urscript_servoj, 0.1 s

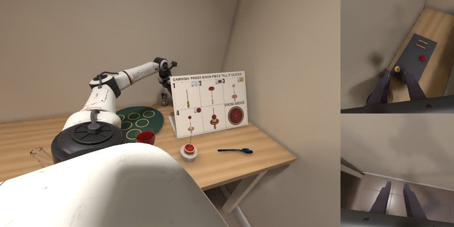R joints 112 63 -82 112 -91 99 58, 479 -312 198, 40 -7 -91, -16 -99 0, 34. L joints 71 88 -62 69 -97 67 5, 476 723 79, 47 22 -85, 41 -91 0, 37. Torso joints 235. Base. Head 63 34. Camera 110 79 422, 38 74 -56, 89 -45 0
servoj([1.9485, 1.0987, -1.4305, 1.9617, -1.5898, 1.7275, 1.0053]) # right
rq_move(188) # right
servoj([1.2429, 1.5372, -1.0862, 1.2100, -1.6910, 1.1699, 0.0957]) # left
rq_move(181) # left
set_torso([0.235])
set_base([0.000, 0.000, 0.0000])
set_head([1.0995, 0.5988])

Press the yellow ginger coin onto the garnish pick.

servoj([1.2185, 1.5034, -1.0990, 1.1592, -1.6849, 1.1268, 0.0776]) # left
set_base([0.000, 0.000, -0.0001])
